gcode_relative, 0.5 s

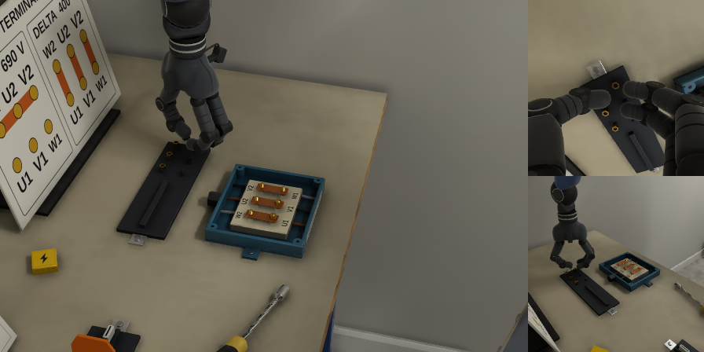R 870 -216 837, 0 0 -100, -100 7 0, 13, tips 0 -18 159, 15 18 160, -15 17 160. Base. Camera -25 680 1718, 50 -62 -60, -77 -64 2

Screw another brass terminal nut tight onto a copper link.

G91 G1 X1.1 Y0.4 Z-12.9
